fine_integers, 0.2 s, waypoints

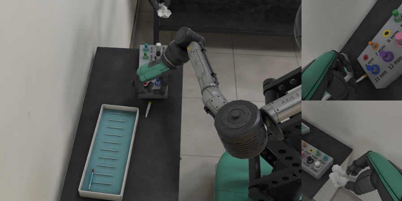R 507 -249 120, -10 35 -93, 96 27 1, 9, tips 13 28 126, 25 54 126, 7 51 127, -10 43 56, -22 42 51. L 497 86 51, 0 25 -97, -100 1 0, 7, tips 17 -31 106, 18 -62 107, 6 -43 74, -10 -40 66, -21 -39 60. Base. Camera 385 897 960, 9 -65 -75, -99 -13 0
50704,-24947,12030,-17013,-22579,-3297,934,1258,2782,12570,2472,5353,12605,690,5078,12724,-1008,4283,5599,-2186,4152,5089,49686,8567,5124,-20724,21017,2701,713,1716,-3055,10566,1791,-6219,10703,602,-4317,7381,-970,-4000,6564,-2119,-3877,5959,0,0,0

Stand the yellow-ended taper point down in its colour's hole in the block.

50721,-24908,12021,-17010,-22594,-3271,0,1568,4392,12170,2278,4681,12355,545,4275,12292,-1010,4284,5680,-2107,4140,5137,49697,8550,5121,-20737,21025,2689,756,1700,-3060,10520,1793,-6323,10762,646,-4400,7436,-975,-4011,6547,-2107,-3925,6007,10,-3,-1
